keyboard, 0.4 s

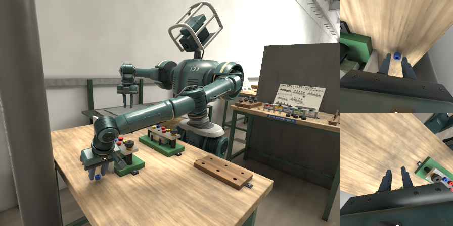R -231 236 1043, 1 100 -1, 100 -1 -2, 26. L -232 373 564, -29 91 31, -72 1 -69, 30. Base. Camera 402, 1 25 97, 100 -5 0

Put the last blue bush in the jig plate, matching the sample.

L> x30
